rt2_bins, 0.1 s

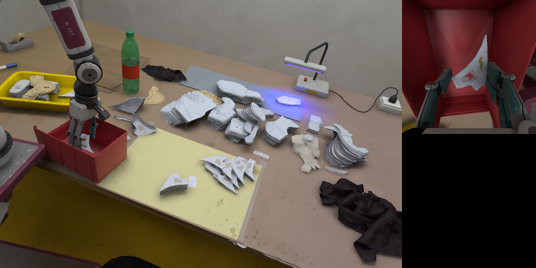R 475 -204 91, -8 13 -99, -95 30 12, 61. Camera -215 -628 737, 79 6 -61, 17 -98 12

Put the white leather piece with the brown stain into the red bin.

0 129 129 116 128 128 128 126
